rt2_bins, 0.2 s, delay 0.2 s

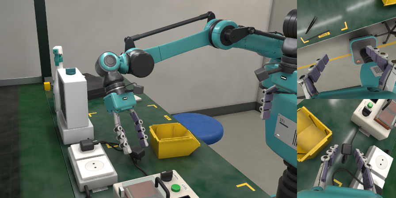R 741 33 54, -20 52 -83, 89 45 6, 54. L 418 245 163, 0 0 -100, 0 -100 0, 116. Camera 953 758 478, -31 -89 -35, -95 32 3

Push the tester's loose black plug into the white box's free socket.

0 128 128 127 128 128 128 135 128 128 128 128 128 128 0
